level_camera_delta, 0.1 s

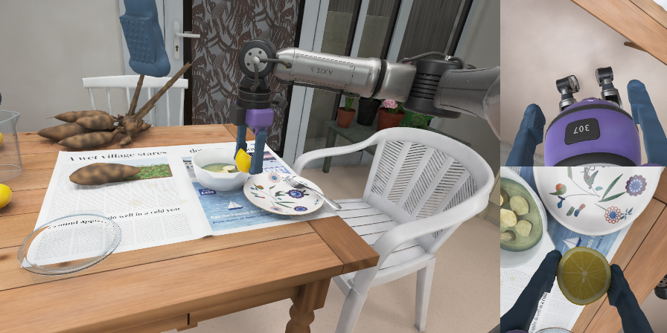R 21 288 616, 0 100 0, 48 0 -88, 53. L -92 37 185, 0 100 0, 41 0 91, 100. Camera 414, 4 44 90, 100 -9 0

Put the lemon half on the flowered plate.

R545508526500500500498 L500500500
